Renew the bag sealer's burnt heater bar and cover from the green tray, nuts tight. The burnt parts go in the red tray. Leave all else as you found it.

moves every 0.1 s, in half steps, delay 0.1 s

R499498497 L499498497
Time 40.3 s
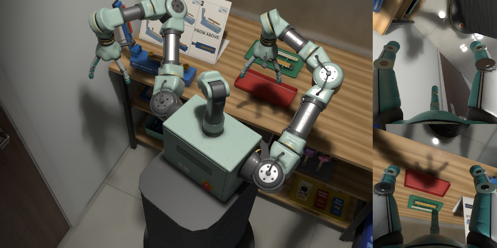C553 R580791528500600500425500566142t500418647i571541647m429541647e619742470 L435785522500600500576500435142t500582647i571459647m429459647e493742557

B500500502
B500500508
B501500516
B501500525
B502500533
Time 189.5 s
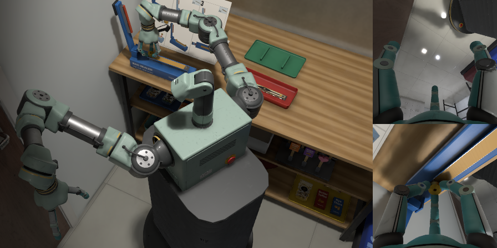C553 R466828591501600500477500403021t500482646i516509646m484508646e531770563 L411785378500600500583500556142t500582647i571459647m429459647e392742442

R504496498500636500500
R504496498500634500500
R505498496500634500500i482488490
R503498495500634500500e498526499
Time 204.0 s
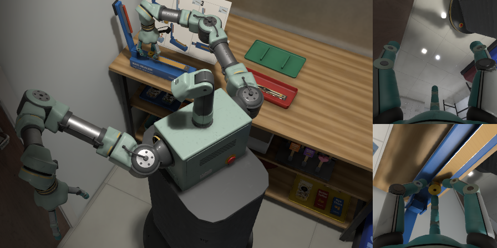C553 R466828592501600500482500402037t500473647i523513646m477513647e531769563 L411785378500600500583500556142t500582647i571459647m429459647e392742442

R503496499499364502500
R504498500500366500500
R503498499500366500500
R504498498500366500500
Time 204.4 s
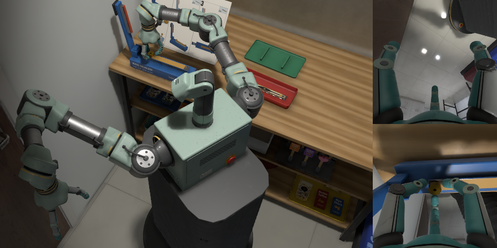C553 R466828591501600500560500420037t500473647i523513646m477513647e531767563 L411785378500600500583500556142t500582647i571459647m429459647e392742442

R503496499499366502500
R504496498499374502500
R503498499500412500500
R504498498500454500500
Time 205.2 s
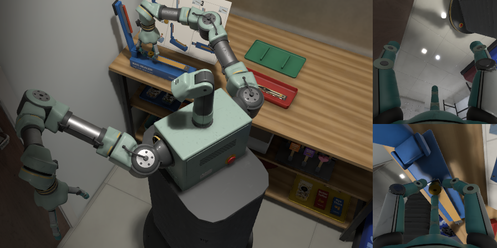C553 R466828591500600500600500510037t500473647i523513646m477513647e531765562 L411785378500600500583500556142t500582647i571459647m429459647e392742442

R504500498t500506500m505498500e499512502
R503500499499504502500t500506500i496498500m505497500
R503500499t500506500i495497500m505497500
Rt500506500i495497500m505497500
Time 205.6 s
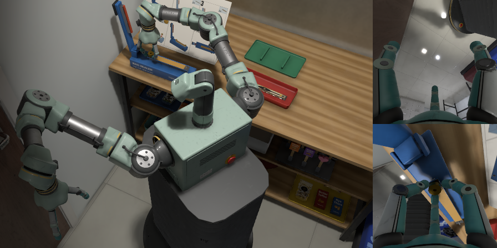C553 R466829591500600500600500508029t500478647i521512647m481511647e531766563 L411785378500600500583500556142t500582647i571459647m429459647e392743442

R504498498500508500500t500500499i495497500m505497500
R504498498502546501500t500503499i498499499m503499499
R506498499500590500500t500509496i490495495m510494495
R503498499500622500500t500516493i483492490m516490490
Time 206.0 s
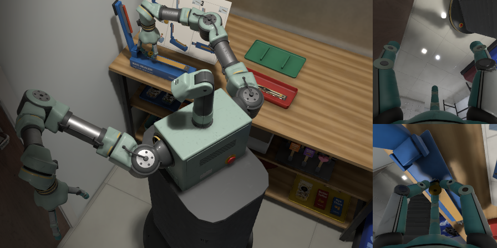C553 R466829591500600500600500500024t500480647i518509648m484510648e531766563 L411785378500600500583500556142t500582647i571459647m429459647e392743442

R503498499500634500500t500514494i484493492m514490492
R504496498501636498500t500515493i483493491m516489490
R504496498500636500500t500516493i481492490m518487489
R504496498500634500500t500517491i479491488m519486487
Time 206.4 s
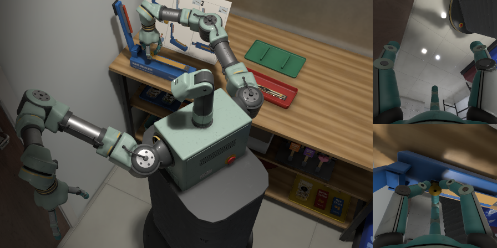C553 R466829592500600500571500430021t500482647i517508646m485510647e532768563 L411785378500600500583500556142t500582647i571459647m429459647e392743442

R504496498500634500500
R504496498500634500500t500517492
R504496498500634500500
R502496497500634500500
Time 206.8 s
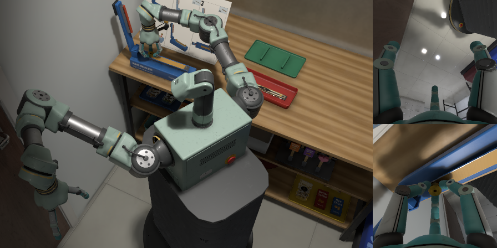C553 R466829592500600500496500400020t500482646i517508646m484510647e532769563 L411785378500600500583500556142t500582647i571459647m429459647e392742442

R502496497500634500500e491520499
R502496497500636500500
R504496498500636500500
R503496499500636500500i479492489m519486487
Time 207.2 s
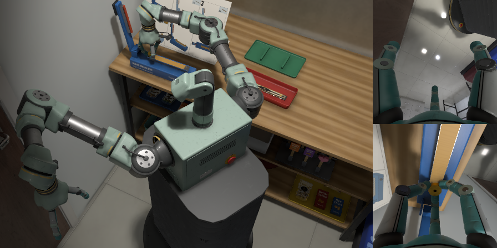C553 R467829591500600500424500435020t500482647i517508646m484510647e532772564 L411785378500600500583500556142t500582647i571459647m429459647e392743442

R503496499500634500500
R501496498500634500500
R503496499500626500500
R503496499500588500500
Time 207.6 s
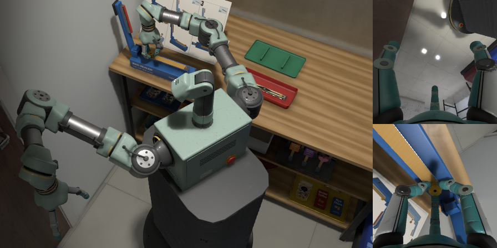C553 R467829591501600500401501513020t500482647i516509646m484510647e531775564 L411785378500600500583500556142t500582647i571459647m429459647e392743442

R503496499500544500500
hold
hold
hold
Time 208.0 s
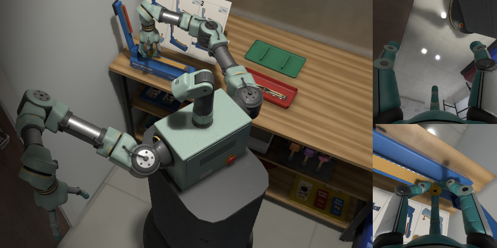C553 R466829591501600500413501550020t500482647i516509646m484510646e531776564 L411785378500600500583500556142t500582647i571459647m429459647e392743442

Rt500509496i489496495m510492494
R503496499501498503500t500499500i499500500m501500500
Rt500498500i501501500m499501500
R503496499500490500500t500498500i502501500m498501500
R503496499500452500500t500497499i503502499m497502499
R503496499500408500500t500493500i506504500m494503500
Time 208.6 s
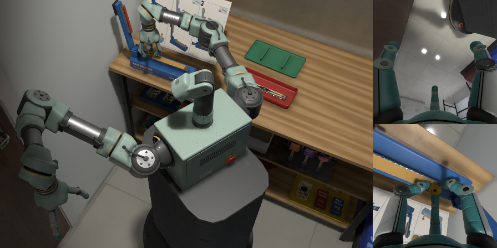C553 R466829591500600500412500548025t500479647i518510647m482511647e531776564 L411785378500600500583500556142t500582647i571459647m429459647e392743442

R503498499500378500500t500494500i504503500
R504498498500368500500
R504500498500366500500t500499500
R504498498500366500500
